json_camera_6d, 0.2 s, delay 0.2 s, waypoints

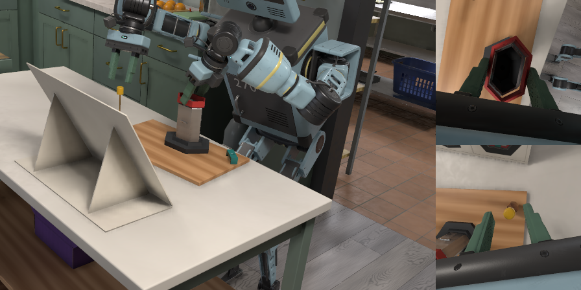R -269 -188 1521, -23 97 5, -92 -23 32, 43. L -71 -133 1527, -45 67 59, 61 -25 75, 54. Camera 640, 11 -91 -39
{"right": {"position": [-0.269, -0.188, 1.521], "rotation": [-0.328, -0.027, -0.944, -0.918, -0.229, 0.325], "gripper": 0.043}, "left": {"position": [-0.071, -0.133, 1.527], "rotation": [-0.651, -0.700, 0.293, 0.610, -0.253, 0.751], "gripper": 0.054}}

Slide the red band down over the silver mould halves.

{"right": {"position": [-0.269, -0.188, 1.521], "rotation": [-0.328, -0.027, -0.944, -0.918, -0.229, 0.325], "gripper": 0.043}, "left": {"position": [-0.076, -0.096, 1.542], "rotation": [-0.654, -0.699, 0.291, 0.607, -0.255, 0.752], "gripper": 0.044}}
